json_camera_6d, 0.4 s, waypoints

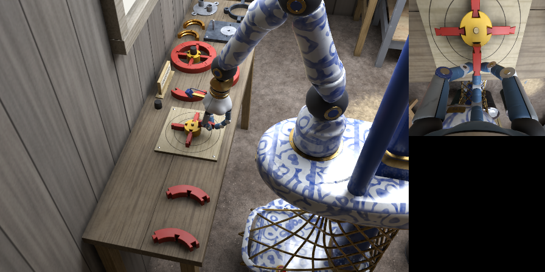R 28 -38 1357, -11 62 78, 69 -52 51, 12, tips 0 -15 147, 13 8 147, -11 6 146. Base. Camera 1047, -2 -67 -74
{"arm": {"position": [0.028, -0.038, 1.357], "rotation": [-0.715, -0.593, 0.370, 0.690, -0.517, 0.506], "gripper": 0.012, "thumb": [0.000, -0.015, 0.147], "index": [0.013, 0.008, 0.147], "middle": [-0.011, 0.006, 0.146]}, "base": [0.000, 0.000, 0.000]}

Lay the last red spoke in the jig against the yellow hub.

{"arm": {"position": [0.027, -0.033, 1.364], "rotation": [-0.728, -0.562, 0.393, 0.682, -0.531, 0.503], "gripper": 0.000, "thumb": [0.000, -0.011, 0.145], "index": [0.008, 0.002, 0.144], "middle": [-0.009, 0.006, 0.145]}, "base": [0.000, 0.000, 0.000]}
